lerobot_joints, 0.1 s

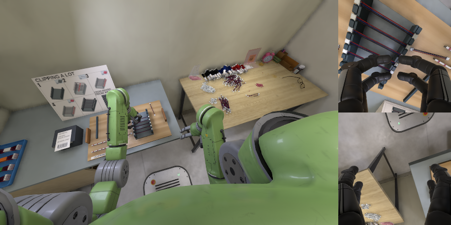R joints 5 -64 69 117 110 158 33, 282 -219 112, 9 -3 -100, 29 96 0, 126, tips 18 -79 144, 18 78 144, -18 78 144, -18 -78 144. L joints -11 -18 69 62 118 150 70, 470 121 71, 0 0 -100, -51 86 0, 11, tips 18 13 130, 18 -14 131, -18 -13 131, -18 13 131. Torso joints 684. Base. Camera 98 -18 717, 51 -14 -85, -25 -97 0
{"right_j1.pos": 4.7, "right_j2.pos": -63.7, "right_j3.pos": 68.6, "right_j4.pos": 117.1, "right_j5.pos": 109.9, "right_j6.pos": 158.0, "right_j7.pos": 32.6, "right_grip.pos": 100, "right_thumb_x.pos": 18.4, "right_thumb_y.pos": -78.7, "right_thumb_z.pos": 144.2, "right_index_x.pos": 18.4, "right_index_y.pos": 78.3, "right_index_z.pos": 144.4, "right_middle_x.pos": -18.4, "right_middle_y.pos": 78.3, "right_middle_z.pos": 144.4, "right_ring_x.pos": -18.4, "right_ring_y.pos": -78.3, "right_ring_z.pos": 144.4, "left_j1.pos": -11.1, "left_j2.pos": -17.7, "left_j3.pos": 69.1, "left_j4.pos": 62.2, "left_j5.pos": 118.0, "left_j6.pos": 150.4, "left_j7.pos": 69.6, "left_grip.pos": 9, "left_thumb_x.pos": 18.4, "left_thumb_y.pos": 13.4, "left_thumb_z.pos": 130.4, "left_index_x.pos": 18.4, "left_index_y.pos": -13.5, "left_index_z.pos": 130.7, "left_middle_x.pos": -18.4, "left_middle_y.pos": -13.5, "left_middle_z.pos": 130.7, "left_ring_x.pos": -18.4, "left_ring_y.pos": 13.3, "left_ring_z.pos": 130.8, "t1.pos": 684.3, "forward.pos": 0.0, "left.pos": 0.0, "turn_left.pos": 0.0}

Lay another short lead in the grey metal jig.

{"right_j1.pos": 4.7, "right_j2.pos": -63.7, "right_j3.pos": 68.6, "right_j4.pos": 117.1, "right_j5.pos": 109.9, "right_j6.pos": 158.0, "right_j7.pos": 32.6, "right_grip.pos": 100, "right_thumb_x.pos": 18.4, "right_thumb_y.pos": -79.1, "right_thumb_z.pos": 143.9, "right_index_x.pos": 18.4, "right_index_y.pos": 78.6, "right_index_z.pos": 144.2, "right_middle_x.pos": -18.4, "right_middle_y.pos": 78.6, "right_middle_z.pos": 144.2, "right_ring_x.pos": -18.4, "right_ring_y.pos": -78.7, "right_ring_z.pos": 144.2, "left_j1.pos": -9.9, "left_j2.pos": -21.0, "left_j3.pos": 72.2, "left_j4.pos": 61.9, "left_j5.pos": 118.7, "left_j6.pos": 149.2, "left_j7.pos": 60.1, "left_grip.pos": 9, "left_thumb_x.pos": 18.4, "left_thumb_y.pos": 13.0, "left_thumb_z.pos": 130.4, "left_index_x.pos": 18.4, "left_index_y.pos": -13.6, "left_index_z.pos": 130.6, "left_middle_x.pos": -18.4, "left_middle_y.pos": -13.6, "left_middle_z.pos": 130.6, "left_ring_x.pos": -18.4, "left_ring_y.pos": 13.5, "left_ring_z.pos": 130.7, "t1.pos": 684.3, "forward.pos": 0.0, "left.pos": 0.0, "turn_left.pos": 0.0}
